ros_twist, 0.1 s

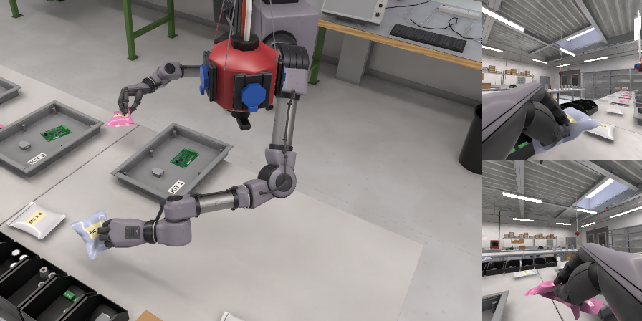R 481 -214 139, 41 70 -59, 85 -7 52, 0, tips 14 37 125, 21 51 126, 5 50 125, -11 49 121, -28 49 109. L 617 373 139, 52 -62 -59, -83 -20 -52, 0, tips 14 -36 125, 21 -49 125, 5 -50 126, -11 -49 121, -28 -48 109. Base. Camera 580 1311 1135, -28 -72 -64, -95 31 6

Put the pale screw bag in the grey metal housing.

right_twist: {linear: {x: -0.090, y: 0.065, z: 0.000}, angular: {x: 0.00, y: 0.00, z: 0.35}}
right_gripper: {position: 0.000}
right_thumb: {thumb_x: 0.000, thumb_y: 0.000, thumb_z: 0.000}
right_index: {index_x: 0.000, index_y: 0.000, index_z: 0.000}
right_middle: {middle_x: 0.000, middle_y: 0.000, middle_z: 0.000}
right_ring: {ring_x: 0.000, ring_y: 0.000, ring_z: 0.000}
right_little: {little_x: 0.000, little_y: 0.000, little_z: 0.000}
left_twist: {linear: {x: -0.051, y: -0.053, z: 0.000}, angular: {x: 0.00, y: 0.00, z: -0.09}}
left_gripper: {position: 0.000}
left_thumb: {thumb_x: 0.000, thumb_y: 0.000, thumb_z: 0.000}
left_index: {index_x: 0.000, index_y: 0.000, index_z: 0.000}
left_middle: {middle_x: 0.000, middle_y: 0.000, middle_z: 0.000}
left_ring: {ring_x: 0.000, ring_y: 0.000, ring_z: 0.000}
left_little: {little_x: 0.000, little_y: 0.000, little_z: 0.000}
cmd_vel: {linear: {x: 0.000, y: 0.000}, angular: {z: 0.00}}
